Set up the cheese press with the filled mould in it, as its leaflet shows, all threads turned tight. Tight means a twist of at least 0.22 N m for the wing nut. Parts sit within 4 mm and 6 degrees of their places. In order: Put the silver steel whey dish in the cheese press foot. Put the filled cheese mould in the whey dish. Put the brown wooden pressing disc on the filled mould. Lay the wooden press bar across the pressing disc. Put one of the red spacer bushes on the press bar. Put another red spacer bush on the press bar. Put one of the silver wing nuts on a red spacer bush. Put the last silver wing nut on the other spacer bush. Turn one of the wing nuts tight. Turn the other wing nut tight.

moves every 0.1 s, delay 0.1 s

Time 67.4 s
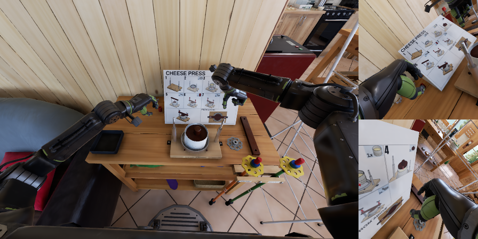C549 R563612369500600500595500530029t515516624i515577625m507544574r490540566l478539559e587555302 L466613360525590536453543423023t515472624i524435625m506434625r490460566l479461560e388596272 E502549

B498520443
B497523435
B497524433
B497523435
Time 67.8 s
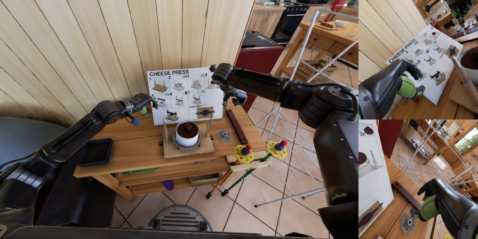C549 R563612369500600500595500530029t515516624i515577625m507544574r490540566l478539559e588555302 L466613360525590536453543423023t515472624i524435625m506434625r490460566l479461560e389596273 E502549

B497520441
R501500499 B498516451
B499512465
B499506482
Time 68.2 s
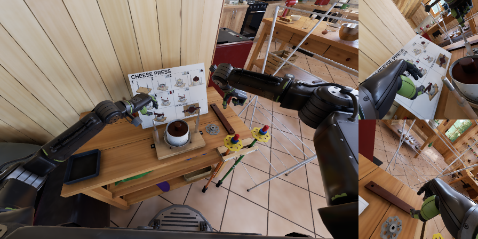C549 R564612369500600500595500530029t515516624i515577625m507544574r490540566l478539559e588555303 L466613360525590536453543423023t515472624i524435625m506434625r490460566l479461560e389596273 E502549

hold
hold
hold
hold
